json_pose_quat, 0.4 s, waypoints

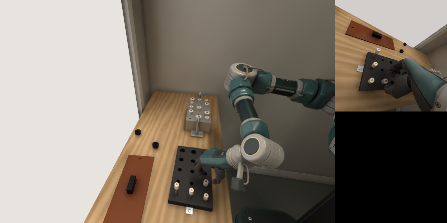R 499 69 936, 0 -1 -100, 89 -46 0, 31, tips 15 24 124, 24 70 125, 6 70 126, -10 40 66, -22 39 60. Base. Camera 583 391 1439, 13 -80 -59, -99 -15 -1
{"arm": {"position": [0.499, 0.069, 0.936], "rotation": [0.003, 0.854, 0.521, -0.004], "gripper": 0.031, "thumb": [0.015, 0.024, 0.124], "index": [0.024, 0.070, 0.125], "middle": [0.006, 0.070, 0.126], "ring": [-0.010, 0.040, 0.066], "little": [-0.022, 0.039, 0.060]}, "base": [0.000, 0.000, 0.000]}

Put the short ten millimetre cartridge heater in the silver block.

{"arm": {"position": [0.499, 0.067, 0.932], "rotation": [0.003, 0.853, 0.521, -0.002], "thumb": [0.015, 0.023, 0.124], "index": [0.024, 0.069, 0.125], "ring": [-0.010, 0.041, 0.065]}}
